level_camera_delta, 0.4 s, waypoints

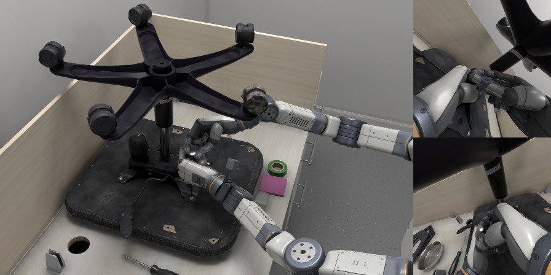R -9 800 921, -49 52 -70, -82 -1 57, 7, tips 16 32 124, 16 62 125, 7 45 63, -10 43 56, -22 41 51. L -17 834 986, -9 -2 100, 100 3 9, 0, tips 16 -66 107, 21 -45 67, 5 -41 66, -11 -33 58, -19 -29 59. Camera 1033, 2 63 78, 100 -3 0

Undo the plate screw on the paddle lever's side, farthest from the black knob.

R500509500500500499493t501526489i504473488m500499501r500500500l500500500 L499503500500500498500t502484487i500502496m501500493r499499498l502499500
